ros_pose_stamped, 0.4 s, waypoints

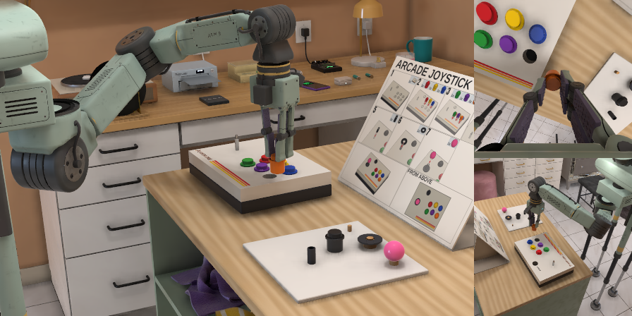R 647 -117 135, 1 -1 -100, 40 -92 1, 23. Base. Camera -42 -1439 602, 39 87 -31, 90 -43 -5
pose: {position: {x: 0.6472, y: -0.1173, z: 0.1345}, orientation: {x: 0.979, y: 0.205, z: 0.002, w: 0.003}}
gripper: {position: 0.0229}
base: {forward: 0.0000, left: 0.0000, turn_left: 0.000}

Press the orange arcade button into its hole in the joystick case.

pose: {position: {x: 0.6588, y: -0.0599, z: 0.1177}, orientation: {x: 0.971, y: 0.239, z: 0.000, w: -0.002}}
gripper: {position: 0.0003}
